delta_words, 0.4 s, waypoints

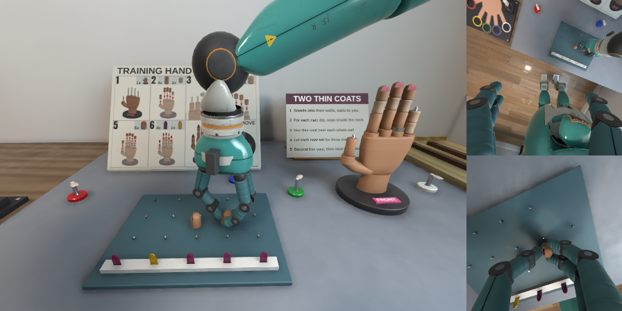R -16 232 273, 0 100 0, 95 0 -31, 5, tips 0 -11 144, 12 13 147, -12 9 146. L -190 -144 101, 0 100 0, 94 0 34, 126, tips 0 75 145, 12 -74 147, -12 -74 147. Base. Head -20 24. Camera 261, 0 41 91, 100 0 0

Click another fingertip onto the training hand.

R right 26 up 31 away 9 ccw 12 close 5t500527483i500476488m500479489 L right 0 B500500500 E500500
